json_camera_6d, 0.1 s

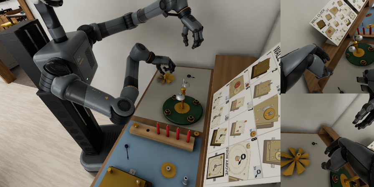R 160 -132 886, 38 69 62, 92 -33 -20, 29, tips 17 24 124, 26 70 124, 6 69 124, -13 40 67. L 257 -250 754, 14 75 64, -62 -44 65, 29, tips 17 -24 124, 26 -69 124, 6 -70 124, -13 -40 67. Base. Camera 629, -14 -74 -66
{"right": {"position": [0.160, -0.132, 0.886], "rotation": [-0.070, -0.650, 0.757, 0.923, -0.329, -0.197], "gripper": 0.029, "thumb": [0.017, 0.024, 0.124], "index": [0.026, 0.070, 0.124], "middle": [0.006, 0.069, 0.124], "ring": [-0.013, 0.040, 0.067]}, "left": {"position": [0.257, -0.250, 0.754], "rotation": [-0.773, 0.493, -0.400, -0.618, -0.440, 0.651], "gripper": 0.029, "thumb": [0.017, -0.024, 0.124], "index": [0.026, -0.069, 0.124], "middle": [0.006, -0.070, 0.124], "ring": [-0.013, -0.040, 0.067]}, "base": [0.000, 0.000, 0.000]}

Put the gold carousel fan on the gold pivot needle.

{"right": {"position": [0.159, -0.152, 0.922], "rotation": [-0.182, -0.625, 0.759, 0.945, -0.326, -0.042], "gripper": 0.029, "thumb": [0.017, 0.023, 0.123], "index": [0.026, 0.070, 0.124], "middle": [0.006, 0.069, 0.124], "ring": [-0.013, 0.040, 0.067]}, "left": {"position": [0.263, -0.265, 0.764], "rotation": [-0.770, 0.495, -0.403, -0.622, -0.440, 0.648], "gripper": 0.029, "thumb": [0.017, -0.024, 0.124], "index": [0.026, -0.069, 0.124], "middle": [0.006, -0.070, 0.124], "ring": [-0.013, -0.040, 0.066]}, "base": [0.000, 0.000, 0.000]}
